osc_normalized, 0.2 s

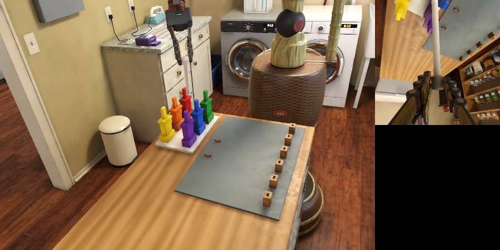R 558 -304 356, 63 32 -70, -45 89 1, 24. Base. Camera 1490 108 708, -77 -36 -53, -36 93 -10

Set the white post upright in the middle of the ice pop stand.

[-0.229, -0.167, -0.133, 0.176, -0.300, 0.158, 0.82, 0.000, 0.000, 0.000]
